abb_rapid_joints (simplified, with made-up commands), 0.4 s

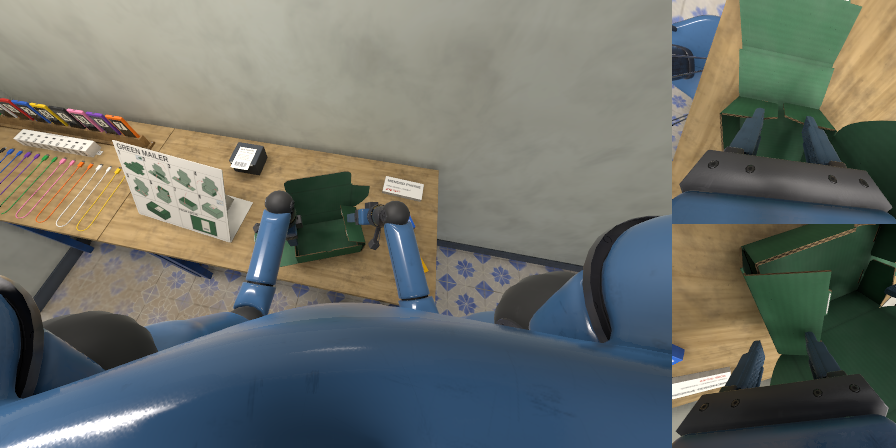R joints -5 -7 110 17 -75 3, 479 -119 117, 43 31 -85, -10 95 30, 58. L joints -15 4 97 0 -100 -69, 449 120 82, 2 0 -100, 99 11 2, 54. Torso joints 774. Base. Camera 86 -6 880, 44 -4 -90, -8 -100 0
T_ROB_R: MoveAbsJ [-5.0,-7.4,109.5,16.6,-74.8,2.7], v10, fine, tool0;
T_ROB_R: g_MoveTo 57.9;
T_ROB_L: MoveAbsJ [-14.6,3.8,97.2,-0.4,-99.9,-69.2], v10, fine, tool0;
T_ROB_L: g_MoveTo 54.4;
Set_torso [774.5];
Set_base [0.0,0.0,0.0];

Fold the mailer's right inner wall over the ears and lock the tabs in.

T_ROB_R: MoveAbsJ [-13.2,-10.6,103.7,4.3,-58.8,8.4], v150, fine, tool0;
T_ROB_R: g_MoveTo 46.0;
T_ROB_L: MoveAbsJ [-14.2,4.1,94.2,-0.1,-98.5,-69.6], v30, fine, tool0;
T_ROB_L: g_MoveTo 57.2;
Set_torso [773.3];
Set_base [0.1,0.0,0.0];
